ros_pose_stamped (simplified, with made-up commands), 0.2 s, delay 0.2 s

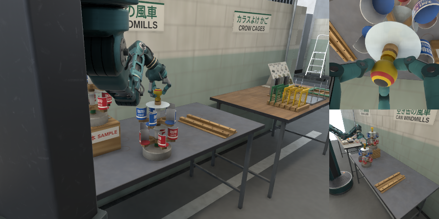R 679 154 342, 39 9 -92, -36 93 -6, 35, tips 0 -26 151, 22 13 150, -23 13 150. Base. Camera -356 -364 643, 86 40 -32, 43 -90 2
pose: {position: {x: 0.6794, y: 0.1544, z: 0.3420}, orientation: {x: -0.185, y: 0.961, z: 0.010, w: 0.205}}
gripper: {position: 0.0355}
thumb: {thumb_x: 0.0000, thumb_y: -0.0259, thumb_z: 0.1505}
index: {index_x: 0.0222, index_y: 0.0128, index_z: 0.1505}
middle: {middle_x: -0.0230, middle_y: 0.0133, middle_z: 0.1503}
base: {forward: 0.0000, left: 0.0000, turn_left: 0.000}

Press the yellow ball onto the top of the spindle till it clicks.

pose: {position: {x: 0.6804, y: 0.1549, z: 0.3453}, orientation: {x: -0.185, y: 0.962, z: 0.011, w: 0.202}}
gripper: {position: 0.0209}
thumb: {thumb_x: 0.0000, thumb_y: 0.0029, thumb_z: 0.1350}
index: {index_x: -0.0148, index_y: -0.0077, index_z: 0.1247}
middle: {middle_x: 0.0128, middle_y: -0.0076, middle_z: 0.1245}
base: {forward: 0.0001, left: 0.0000, turn_left: 0.000}
